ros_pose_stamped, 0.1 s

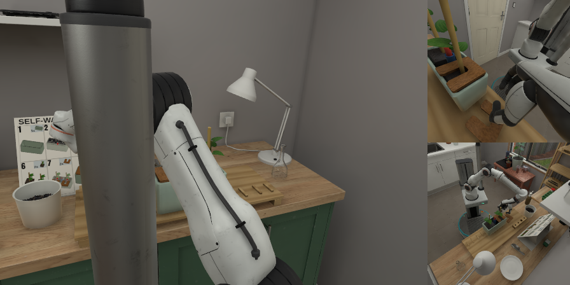R 503 265 98, 29 -28 -91, -70 -71 0, 22, tips 23 35 155, 24 96 156, 9 62 105, -14 57 93, -30 56 84. Base. Camera -253 102 579, 93 -6 -35, -5 -100 5
pose: {position: {x: 0.5033, y: 0.2654, z: 0.0985}, orientation: {x: 0.905, y: -0.371, z: 0.193, w: 0.077}}
gripper: {position: 0.0221}
thumb: {thumb_x: 0.0231, thumb_y: 0.0353, thumb_z: 0.1545}
index: {index_x: 0.0240, index_y: 0.0957, index_z: 0.1557}
middle: {middle_x: 0.0086, middle_y: 0.0618, middle_z: 0.1045}
ring: {ring_x: -0.0144, ring_y: 0.0570, ring_z: 0.0933}
little: {little_x: -0.0304, little_y: 0.0556, little_z: 0.0842}
base: {forward: 0.0000, left: 0.0000, turn_left: 0.000}

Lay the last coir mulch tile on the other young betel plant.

pose: {position: {x: 0.5163, y: 0.2808, z: 0.0777}, orientation: {x: 0.875, y: -0.451, z: 0.163, w: 0.072}}
gripper: {position: 0.0218}
thumb: {thumb_x: 0.0241, thumb_y: 0.0358, thumb_z: 0.1546}
index: {index_x: 0.0236, index_y: 0.0967, index_z: 0.1561}
middle: {middle_x: 0.0091, middle_y: 0.0619, middle_z: 0.1059}
ring: {ring_x: -0.0144, ring_y: 0.0571, ring_z: 0.0941}
little: {little_x: -0.0301, little_y: 0.0556, little_z: 0.0852}
base: {forward: 0.0001, left: -0.0001, turn_left: 0.000}
